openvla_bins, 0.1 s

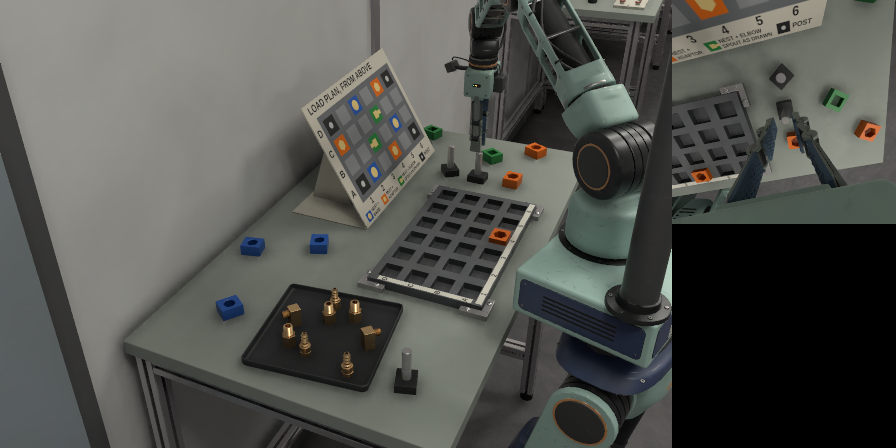R 338 -200 1749, 4 85 52, 41 -49 77, 28. Base. Camera 871, -4 -85 -53

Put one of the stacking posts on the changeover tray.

128 129 129 128 128 128 52 128 128 128
